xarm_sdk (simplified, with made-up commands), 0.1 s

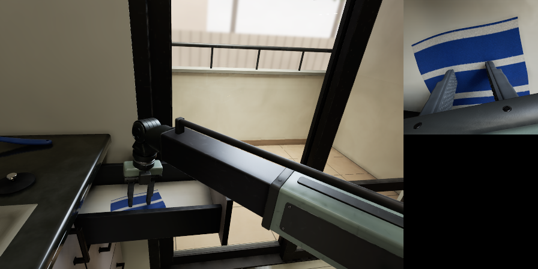R 70 808 717, -11 10 -99, 85 -51 -15, 46. Camera -273 330 1236, 74 52 -43, 59 -80 5
arm.set_servo_cartesian([70.5, 807.6, 717.1, -171.4, -1.7, 59.0])
arm.set_gripper_position(358)

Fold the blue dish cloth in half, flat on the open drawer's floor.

arm.set_servo_cartesian([67.3, 810.1, 714.2, -177.4, -0.5, 59.5])
